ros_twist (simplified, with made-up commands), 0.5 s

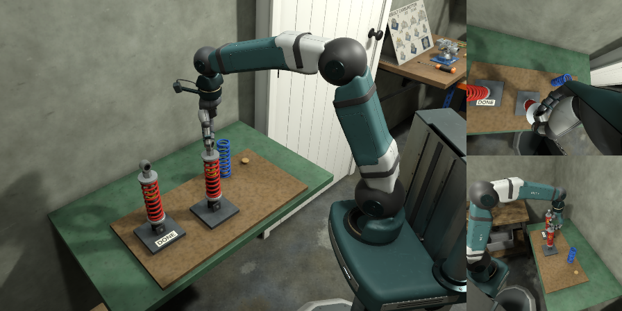R 458 -277 298, 3 60 -80, -4 -80 -60, 22, tips 15 27 124, 21 64 125, 4 64 124. Base. Camera 477 624 928, -8 -79 -60, -99 12 -2

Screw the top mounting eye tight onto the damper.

twist: {linear: {x: -0.008, y: 0.001, z: -0.001}, angular: {x: 0.01, y: -0.01, z: -2.08}}
gripper: {position: 0.006}
thumb: {thumb_x: 0.000, thumb_y: 0.000, thumb_z: 0.000}
index: {index_x: 0.001, index_y: 0.003, index_z: 0.001}
middle: {middle_x: 0.000, middle_y: 0.000, middle_z: 0.000}
cmd_vel: {linear: {x: 0.000, y: 0.000}, angular: {z: 0.000}}
